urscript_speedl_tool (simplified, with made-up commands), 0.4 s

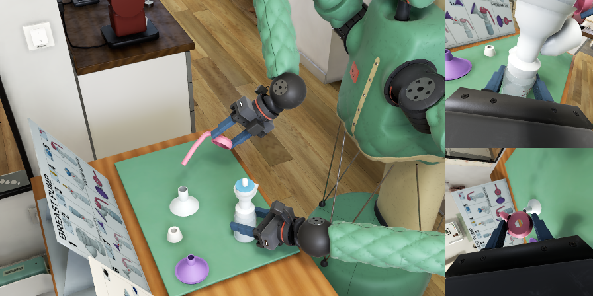R -16 838 1054, -75 66 -3, 64 73 22, 53. L 27 973 903, -79 27 55, 57 1 82, 54. Camera 1041, -1 64 77, 100 2 0

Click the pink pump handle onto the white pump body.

right: speedl(in_tool([-0.149, -0.050, -0.063, 0.02, -0.21, -1.64]), a=5)
right: rq_move(158)
left: speedl(in_tool([-0.008, 0.001, 0.003, 0.00, 0.00, 0.00]), a=5)
left: rq_move(153)
